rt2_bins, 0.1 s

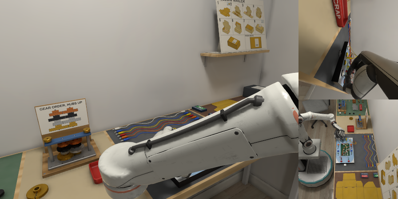R 457 -7 44, -14 -82 -56, 96 -25 12, 0, tips 25 54 154, 26 78 157, 9 64 90, -14 61 80, -31 59 73. Base. Camera 90 313 419, 84 -44 -31, -48 -88 -3

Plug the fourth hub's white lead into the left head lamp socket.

0 128 128 127 128 127 128 255 128 128 128 128 128 128 128 128 128 128 129 127 128 128 128 128 128 128
